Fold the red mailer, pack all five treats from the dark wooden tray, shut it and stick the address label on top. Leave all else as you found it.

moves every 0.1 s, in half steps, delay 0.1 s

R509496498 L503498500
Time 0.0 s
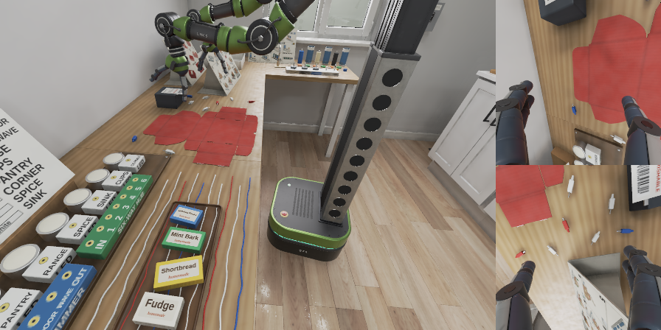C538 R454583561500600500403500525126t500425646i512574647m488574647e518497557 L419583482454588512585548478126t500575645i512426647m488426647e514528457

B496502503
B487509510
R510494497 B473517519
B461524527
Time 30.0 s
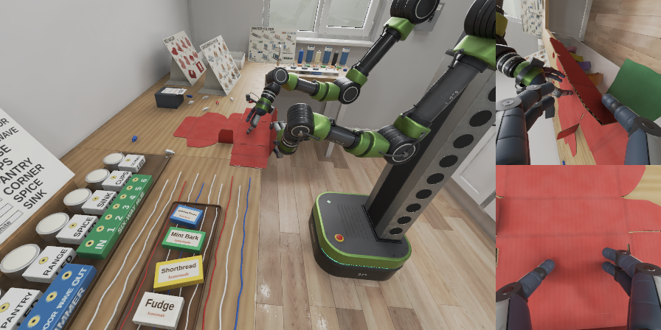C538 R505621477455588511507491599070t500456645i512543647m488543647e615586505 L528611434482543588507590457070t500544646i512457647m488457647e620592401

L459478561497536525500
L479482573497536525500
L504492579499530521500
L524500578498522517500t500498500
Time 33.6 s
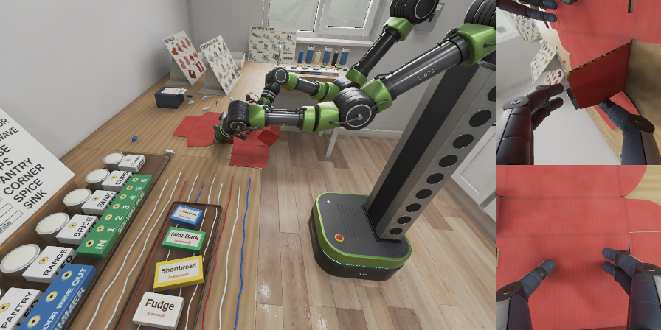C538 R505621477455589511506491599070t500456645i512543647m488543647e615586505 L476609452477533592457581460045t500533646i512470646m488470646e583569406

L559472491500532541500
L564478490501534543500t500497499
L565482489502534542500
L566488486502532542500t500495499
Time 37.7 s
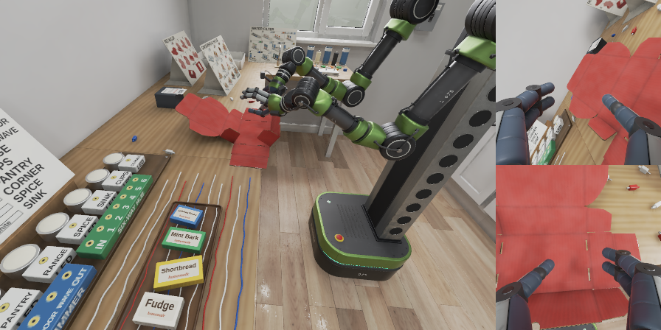C538 R520599492443581515505485599070t500455645i512543647m488543647e630593511 L503585455409520536537579549070t500544645i512457647m488457647e625594410

R583490547540434540500 L509542537550428412500
R576496542542430540500 L502548529546424410500
R572498540542428540500 L499550524542420405500
R570498539541428539500 L496550521537414402500
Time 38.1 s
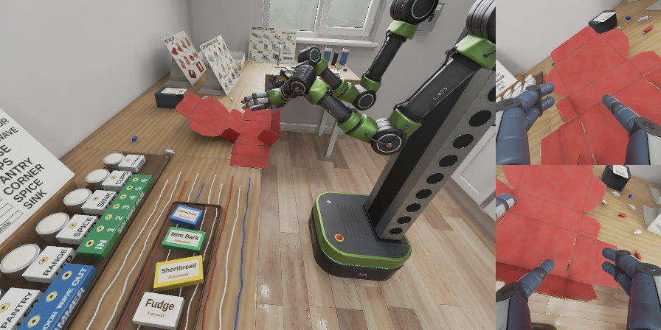C538 R531597499426567508481468593070t500455645i512543647m488543647e644596514 L504591459414549515541548577070t500544645i512457647m488457647e620592414

R568500538541428539500 L493552521531412401500
R559508535541428536500 L495568522522430424500
R546520530540426535500 L497586525
R526536520540424532500 L501604527505480478500
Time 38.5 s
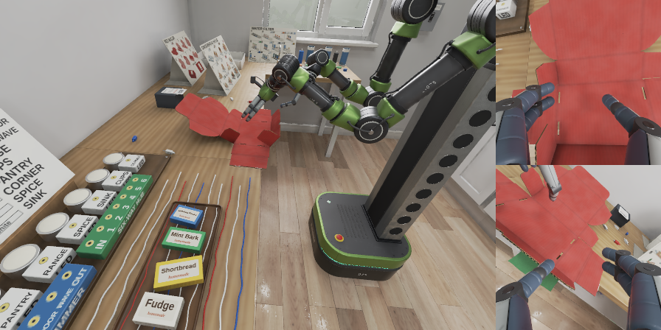C538 R541597505414549488457440568070t500455645i512543647m488543647e660598515 L504602463449586495515515598070t500544645i512457647m488457647e605584421

R510552510540422527500 L501608527
R495564504541420523500 L501592520
R488568502539422520500 L502572512
R491554502530440515500 L501550504
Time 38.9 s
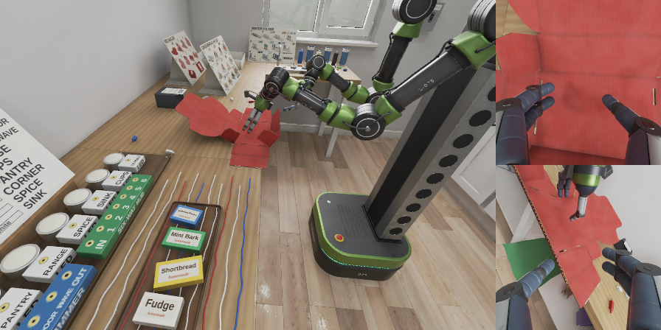C538 R543604507417541462446422533070t500455645i512543647m488543647e657598515 L504617467455589493511513599070t500544645i512457647m488457647e606584422

L503538500
L504530499
R499504498
hold
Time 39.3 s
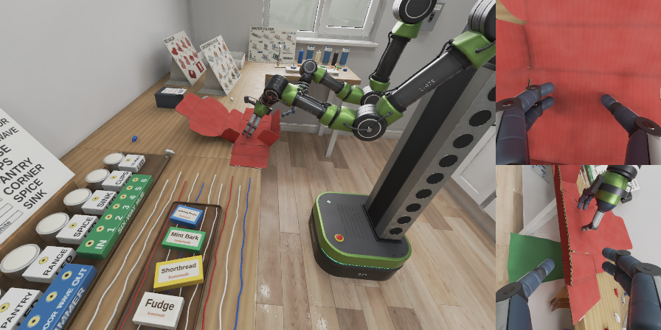C538 R543610507424541450446417513070t500455645i512543647m488543647e654597516 L504621468454588495511511599068t500542645i512457647m488457647e607585422

R497502500502500499500 Lt500504501
hold
Lt500505502
R499500498501498502500 Lt500506502
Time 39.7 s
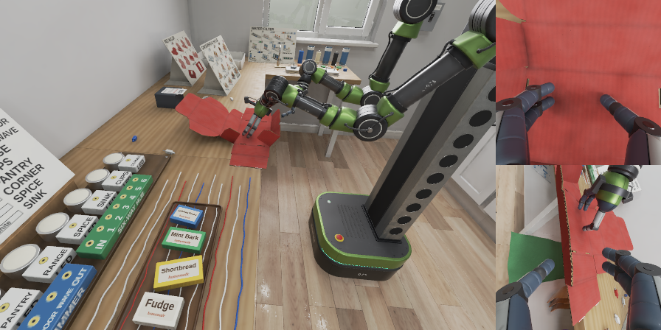C538 R542610507425542450445417513070t500455645i512543647m488543647e654597516 L504621468453588497511509599067t500541644i512457647m488457647e607585422

R496502498506482508500 L503524495
R492506496514462514500 Lt500507502
R489510496520444522500
R488512497524436524500 Lt500507501
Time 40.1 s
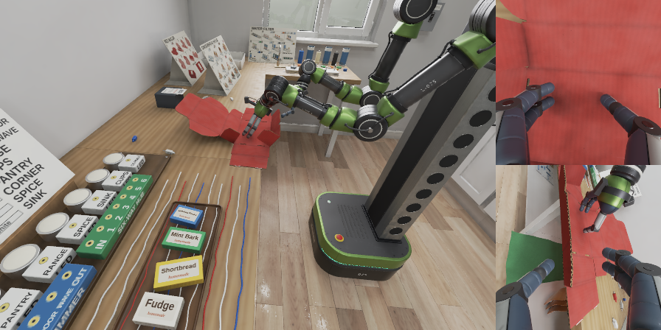C538 R542610506427541446447415507070t500455645i512543647m488543647e653597516 L504621468453588497511509599068t500542645i512457647m488457647e607585421

R486512496526432526500 Lt500508501
R486512496526432526500
R488512494526430526500 Lt500508501
R485508494526432526500 Lt500509501
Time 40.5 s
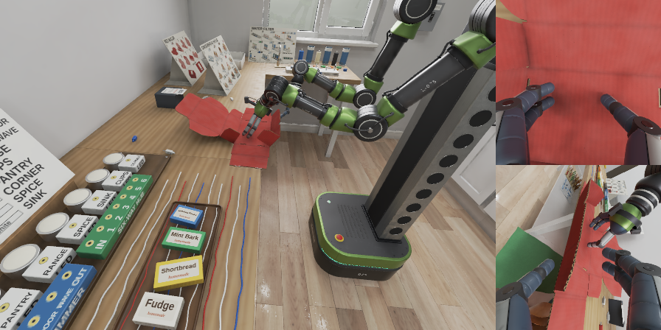C538 R540612505443540428461410480070t500455645i512543647m488543647e645596519 L504621467454588497511509599068t500542646i512457647m488457647e607585421

R472494497521442524500
R455476498516454523500
R444464488512460521500 Lt500510501
R442460472510462523500
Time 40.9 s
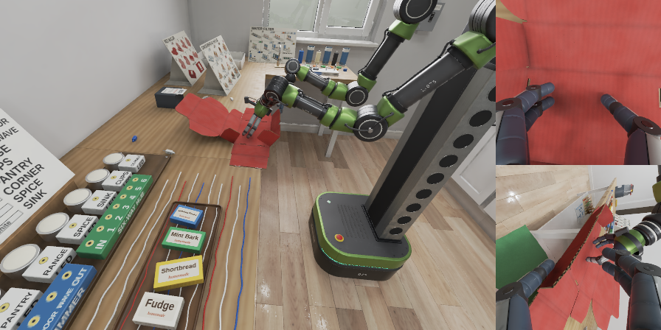C538 R536611504465543417486410459070t500455645i512543647m488543647e632593522 L504621467454588497511509599068t500542646i512457647m488457647e607585421

R451464452509464524500t500501500 Lt500510500
R465472436509464524500
R486484424506470521500t500503500 Lt500511500
R503498421504476518500
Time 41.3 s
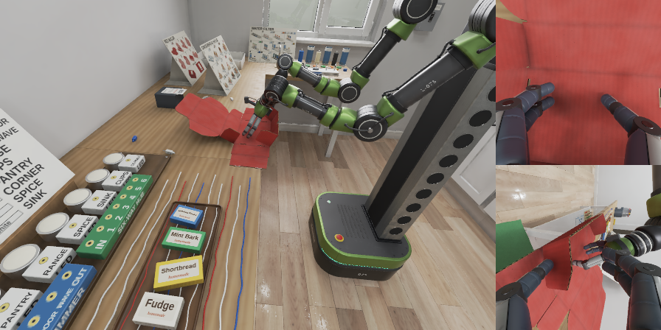C538 R530606497476544413505411454072t500454645i512543647m488543647e624591521 L503621467454589497511509599069t500543645i512457647m488457647e607585421

R522514424502486512500t500504500
R533526433
R531526452 Lt500511501
hold
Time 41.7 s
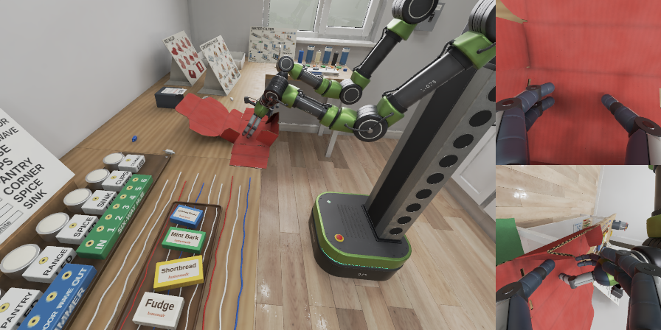C538 R532607487480544412514413453069t500457645i512543647m488543647e627592518 L503621467454589497511509599069t500543645i512457647m488457647e607585421

R508508488
R502502499
R484488528t500499500
R467474562499504496500 Lt500511500
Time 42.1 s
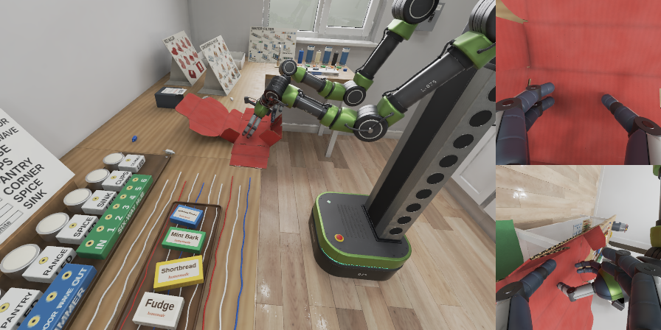C538 R534609484480544412515413453067t500458645i512543647m488543647e630593517 L504621467454589497511509599069t500543646i512457647m488457647e607585421

R466472599498510491500t500498500
R476482621498518488500 Lt500511500
R473494626505520493500
R457496623513520500500
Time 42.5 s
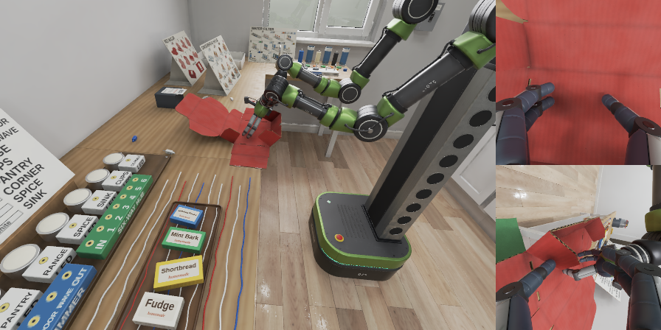C538 R530606497477544413509412453069t500457645i512543647m488543647e624590522 L503621467454589497511509599070t500544645i512457647m488457647e607585421

R431498609521516507500
R410498592522514508500
R392502570522510505500
R379504550520506502500
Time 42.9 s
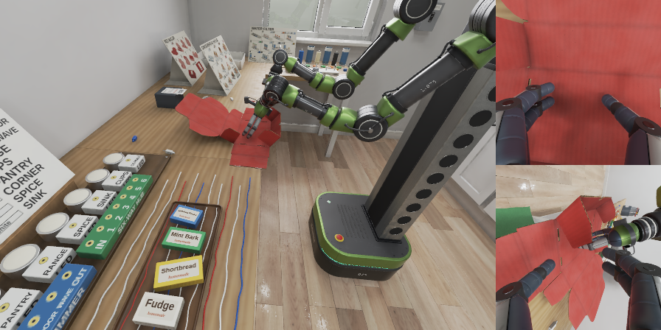C538 R521605512470550419507416446069t500456645i512543647m488543647e618587526 L503621467454588497511509599070t500544645i512457647m488457647e607585421

R369508535520504499500 Lt500512501
R367514526517504499500
R372532515516504498500
R383550506
